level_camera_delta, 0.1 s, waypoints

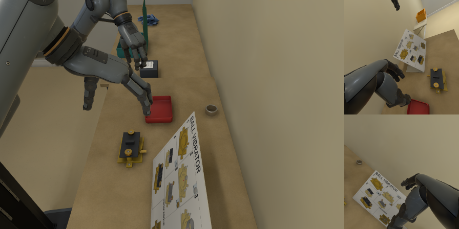R -116 305 369, 0 100 0, 99 0 12, 96, tips 17 -13 122, 29 106 123, 6 107 125, -18 107 121. L -144 440 766, 0 100 0, -67 0 74, 46, tips 17 -16 124, 26 -78 125, 6 -79 125, -13 -40 67. Base. Camera 778, 0 68 74, 100 1 0

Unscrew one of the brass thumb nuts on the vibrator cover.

R499500500t500500500 L491554478500548500491t500490499i500506500m500507499r500500500 B500500500
